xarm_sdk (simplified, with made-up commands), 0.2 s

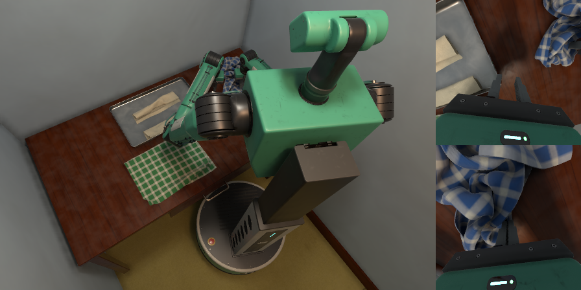R 652 -38 817, 0 1 -100, 2 -100 -1, 3. L 560 163 916, 8 0 -100, -9 -100 0, 30. Base. Camera -357 369 1996, 47 -15 -87, -16 -98 9
right.set_servo_cartesian([651.5, -38.4, 816.6, -179.7, -0.1, 1.2])
right.set_gripper_position(20)
left.set_servo_cartesian([560.0, 163.0, 915.9, -179.8, -4.8, -5.4])
left.set_gripper_position(230)
base.move(0.0, 0.0, 0.0)

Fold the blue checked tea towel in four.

right.set_servo_cartesian([652.7, -41.7, 834.5, -180.2, 0.0, 1.2])
right.set_gripper_position(0)
left.set_servo_cartesian([559.9, 162.9, 916.2, -179.8, -4.8, -5.4])
